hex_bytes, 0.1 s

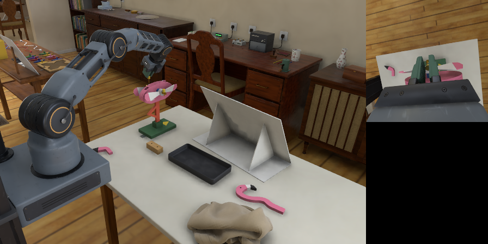R -163 488 1399, -41 81 41, 71 0 70, 12. Base. Camera 1556, 0 47 88, 100 -1 0

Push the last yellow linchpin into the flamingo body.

7F57E9823800800800FFF800800800
